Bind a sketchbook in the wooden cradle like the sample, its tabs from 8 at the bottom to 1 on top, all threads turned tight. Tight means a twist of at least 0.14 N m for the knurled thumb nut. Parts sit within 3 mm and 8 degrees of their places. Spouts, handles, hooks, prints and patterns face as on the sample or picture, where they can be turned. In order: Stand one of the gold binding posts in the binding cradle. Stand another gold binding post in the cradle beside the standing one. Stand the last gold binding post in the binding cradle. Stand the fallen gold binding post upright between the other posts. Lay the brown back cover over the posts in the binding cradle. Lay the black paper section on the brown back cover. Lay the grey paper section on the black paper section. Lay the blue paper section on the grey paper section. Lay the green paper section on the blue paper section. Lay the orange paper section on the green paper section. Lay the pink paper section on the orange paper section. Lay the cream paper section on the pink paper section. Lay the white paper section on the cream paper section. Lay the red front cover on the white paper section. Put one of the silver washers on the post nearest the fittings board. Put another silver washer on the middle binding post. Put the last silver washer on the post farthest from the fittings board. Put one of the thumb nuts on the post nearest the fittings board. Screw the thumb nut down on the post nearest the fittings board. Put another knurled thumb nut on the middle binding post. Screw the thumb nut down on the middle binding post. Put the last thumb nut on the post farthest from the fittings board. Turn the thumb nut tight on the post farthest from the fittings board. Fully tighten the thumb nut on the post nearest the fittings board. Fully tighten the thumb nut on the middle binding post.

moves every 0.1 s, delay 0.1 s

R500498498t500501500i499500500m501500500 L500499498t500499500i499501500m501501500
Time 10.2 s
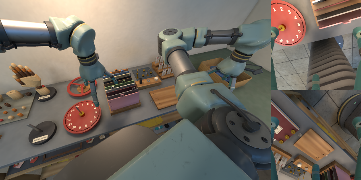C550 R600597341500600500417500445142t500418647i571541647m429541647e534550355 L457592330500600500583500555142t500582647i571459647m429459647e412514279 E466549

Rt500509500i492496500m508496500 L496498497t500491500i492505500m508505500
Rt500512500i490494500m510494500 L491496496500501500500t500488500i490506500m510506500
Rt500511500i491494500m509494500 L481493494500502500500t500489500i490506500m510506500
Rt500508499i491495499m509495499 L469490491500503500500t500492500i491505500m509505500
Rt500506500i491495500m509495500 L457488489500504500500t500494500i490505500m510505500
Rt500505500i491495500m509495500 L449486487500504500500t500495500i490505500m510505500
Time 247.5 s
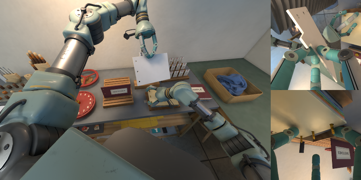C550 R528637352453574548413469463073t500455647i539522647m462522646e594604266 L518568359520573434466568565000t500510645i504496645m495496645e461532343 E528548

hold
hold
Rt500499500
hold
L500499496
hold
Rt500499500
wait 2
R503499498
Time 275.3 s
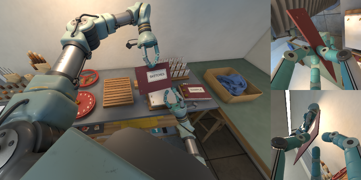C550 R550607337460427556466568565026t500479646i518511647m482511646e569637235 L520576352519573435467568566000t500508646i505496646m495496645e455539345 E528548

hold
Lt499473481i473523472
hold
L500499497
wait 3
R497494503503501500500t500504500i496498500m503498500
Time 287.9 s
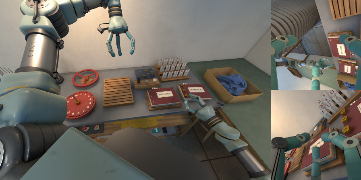C550 R584627341462502592510599502026t500479646i518510646m482511646e616616217 L482567366512587453473549583085t500556647i541476647m460477646e433525339 E528548

L434490515513505502500t500491500i490506489m512507487
L434490515513506502500t500491498i489506489m510506490
L434490515513506502500t500488493i490506493m510506495
L435490515513506502500t500488489i490505496m509505498
L435489515513505502500t500487488i492505499m505503500
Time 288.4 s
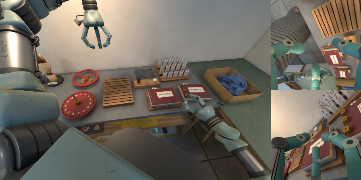C550 R584627341462502592510599502026t500479646i518510646m482511646e616616217 L454563374507595469479531593049t500541643i525486633m476486633e417520331 E528548

L435489515513505502500t500489492i495503500m505503500
L434489514513505503500t500492496i497502500
L434490514512505503500t500494499
L436490514512505503500t500495500
L441491513512505502500t500495500e484505491
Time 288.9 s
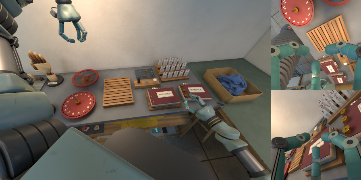C550 R584627341462502592510599502026t500479646i518510646m482511646e616616217 L425560381503599487485513598030t500526633i519489633m482490633e406518323 E528548

L448491512511505502500t500496500e488506495
L461493508508503501500e492506497
L474495505505502501500
hold
L496497500
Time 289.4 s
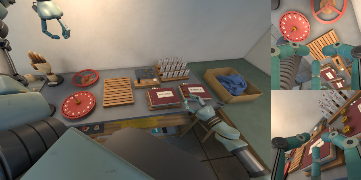C550 R584627341462502592510599502026t500479646i518510646m482511646e616616217 L407557387501600499491501600027t500522633i519489633m482490633e400520320 E528548

hold
L500498498
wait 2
R500496499 L501496498
R500490499e501490502 L501490498e502492502
R501484499e501484502 L501483498e502485502
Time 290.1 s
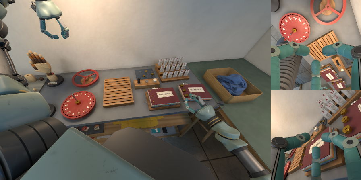C550 R584627341462502592510599502026t500479646i518510646m482511646e617615217 L407557387501600499491501600027t500522633i519489633m482490633e400519320 E528548

R501481499e500480502 L501480498e501482502
R501486498e499486502 L500485498e501487502
hold
L500497498
hold
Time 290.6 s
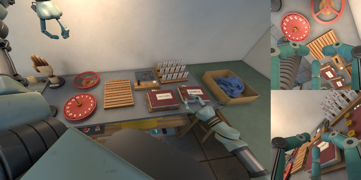C549 R578625348461502592510599502026t500479646i518510646m482511646e611613225 L399555392501600500489500599027t500522633i519489633m482490633e393518325 E528548

R500498499
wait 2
B500500499
B501501493
B504503481
B506505467
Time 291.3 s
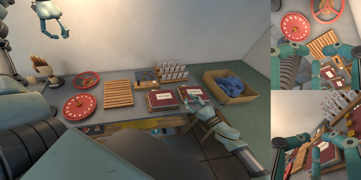C549 R578625348461502592510599502026t500479646i518510646m482511646e611613224 L400555392501600500490500599027t500522633i519489633m482490633e394518325 E528548

B508507455
B510508445
B512509436
B513510430
B514511425
